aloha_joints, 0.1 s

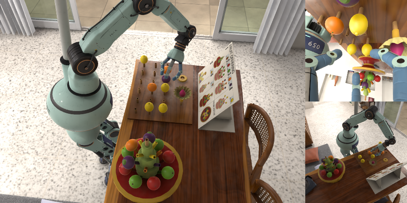R joints -6 40 93 -22 79 86, 392 -44 940, -54 -42 -73, 43 -88 18, 63, tips 0 -39 146, 34 20 147, -34 20 147. Torso joints 291. Base. Camera -29 -1016 1997, 21 60 -77, 95 -32 1
[-0.110, 0.702, 1.625, -0.380, 1.382, 1.508, 0.44, 0.000, -0.039, 0.146, 0.034, 0.020, 0.147, -0.034, 0.020, 0.147, 0.291, 0.000, 0.000, 0.000]

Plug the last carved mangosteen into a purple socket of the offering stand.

[-0.185, 0.793, 1.474, -0.328, 1.426, 1.394, 0.44, 0.000, -0.040, 0.146, 0.034, 0.020, 0.146, -0.034, 0.020, 0.147, 0.291, 0.000, 0.000, 0.000]
